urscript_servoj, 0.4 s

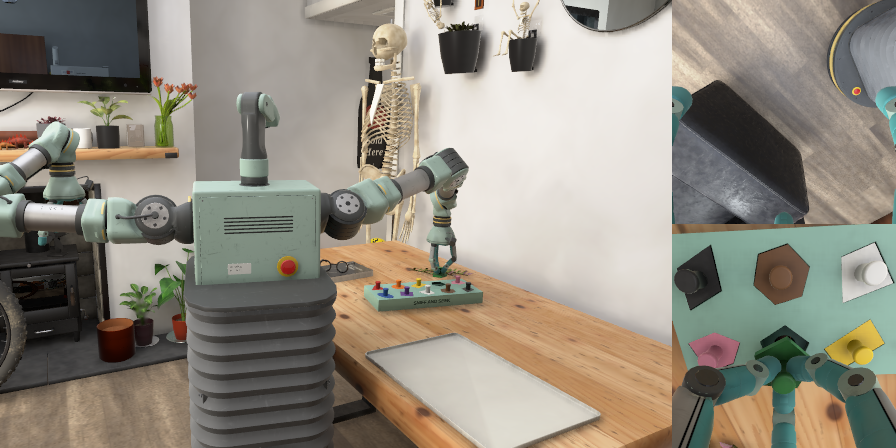R joints -41 115 2 72 -74 70 84, 396 -649 94, -1 0 -100, 52 85 -1, 8, tips 0 -11 146, 9 6 146, -12 7 146. L joints 157 89 -123 122 -145 165 -128, 278 458 287, 0 0 -100, 0 -100 0, 142, tips 0 82 147, 71 -41 147, -71 -41 147. Torso joints 306. Base. Camera -1198 114 609, 95 -24 -21, -24 -97 2
servoj([-0.7220, 2.0116, 0.0284, 1.2517, -1.2849, 1.2231, 1.4632]) # right
rq_move(241) # right
set_thumb([0.000, -0.011, 0.146]) # right
set_index([0.009, 0.006, 0.146]) # right
set_middle([-0.012, 0.007, 0.146]) # right
servoj([2.7455, 1.5558, -2.1425, 2.1252, -2.5294, 2.8834, -2.2325]) # left
rq_move(0) # left
set_thumb([0.000, 0.082, 0.147]) # left
set_index([0.071, -0.041, 0.147]) # left
set_middle([-0.071, -0.041, 0.147]) # left
set_torso([0.306])
set_base([0.000, 0.000, 0.0000])

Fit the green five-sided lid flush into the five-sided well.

servoj([-0.7347, 2.0133, 0.0390, 1.2492, -1.2769, 1.2121, 1.4670]) # right
rq_move(236) # right
set_thumb([-0.001, 0.007, 0.135]) # right
set_index([-0.014, -0.008, 0.128]) # right
set_middle([0.014, -0.008, 0.126]) # right
